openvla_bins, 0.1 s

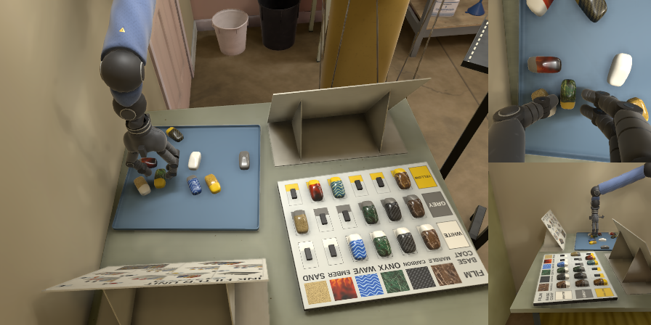R -252 23 1061, 6 61 79, 100 -6 -3, 40, tips 0 -32 176, 15 30 178, -15 30 178. Base. Camera 886, -6 -61 -79

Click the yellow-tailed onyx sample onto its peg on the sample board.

128 131 132 128 128 128 68 128 128 128 128 128 128 128 128 128 128 128 128
